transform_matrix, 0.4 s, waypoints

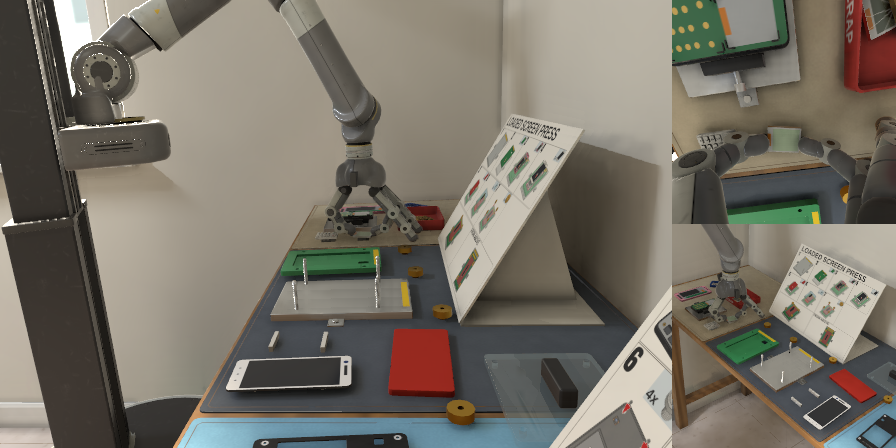R 554 -169 14, 0 0 -100, 81 -59 0, 34, tips 0 -30 158, 30 118 162, 0 27 160, -30 117 164. Camera 146 -1203 326, 31 92 -25, 94 -33 -6
matrix: 0.586 0.810 0.003 0.554 0.810 -0.586 0.004 -0.169 0.005 0.000 -1.000 0.014; gripper: 0.034; thumb: 0.000 -0.030 0.158; index: 0.030 0.118 0.162; middle: 0.000 0.027 0.160; ring: -0.030 0.117 0.164

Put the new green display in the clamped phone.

matrix: 0.586 0.810 0.003 0.554 0.810 -0.586 0.004 -0.169 0.005 0.000 -1.000 0.033; gripper: 0.019; thumb: 0.000 -0.028 0.157; index: 0.030 0.111 0.167; middle: 0.000 0.024 0.159; ring: -0.030 0.111 0.167
